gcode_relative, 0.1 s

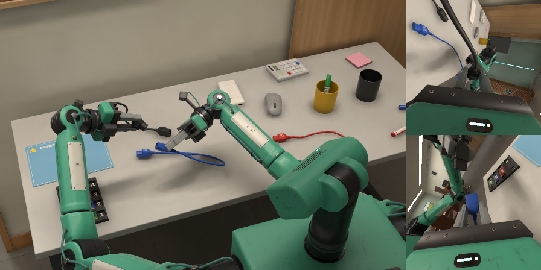R 667 159 170, -40 89 -23, 66 10 -75, 27. L 726 240 240, 16 -90 -40, -4 -41 91, 27. Base. Camera -504 445 1349, 69 -23 -68, -31 -95 1

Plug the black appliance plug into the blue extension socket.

T1 G91 G1 X-1.1 Y-3.8 Z4.1 A1.8 B3.4 C-0.9 S17.9
T2 G91 G1 X1.5 Y-2.3 Z-0.4 A-0.9 B-0.7 C0.4 S0.0
